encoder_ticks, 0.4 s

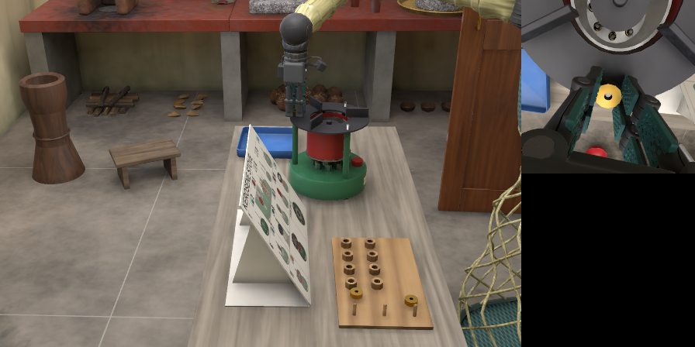R joints 100 51 74 102 94 81 73, 752 -265 242, 0 0 -100, 39 92 0, 24. Torso joints 733. Camera 1159 1412 943, -16 -87 -47, -98 19 -2
3181,2629,2892,3212,3120,2966,2881,24,733

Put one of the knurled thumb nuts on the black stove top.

3184,2630,2886,3214,3118,2961,3411,0,732
